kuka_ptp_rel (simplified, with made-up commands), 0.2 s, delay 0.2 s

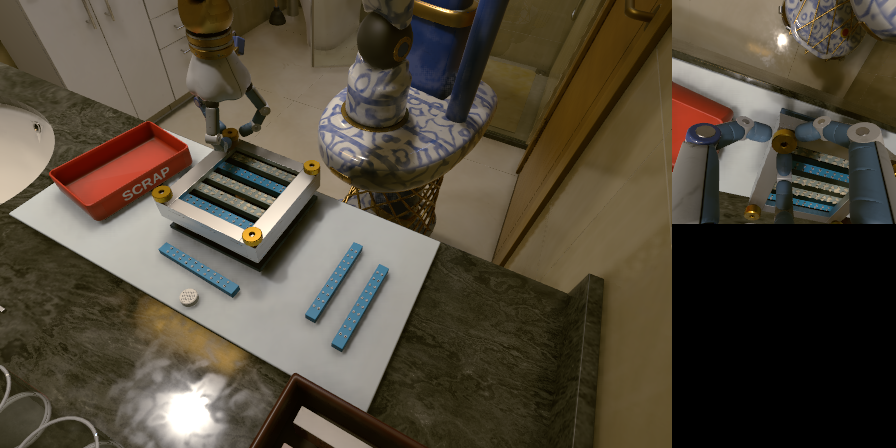R joints 12 7 6 114 -1 58 -97, 432 -41 81, 1 0 -100, -3 100 0, 28, tips 0 -23 132, 20 10 132, -19 11 133. Torso joints 401. Camera 722 415 481, -51 -39 -77, -65 76 4

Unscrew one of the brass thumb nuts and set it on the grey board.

PTP_REL {A1 -1.54, A2 -0.25, A3 -1.86, A4 0.13, A5 0.63, A6 -0.12, A7 23.77}
GRIP(31.3)
SET_index({index_x 0.6, index_y 1.0, index_z 0.5})
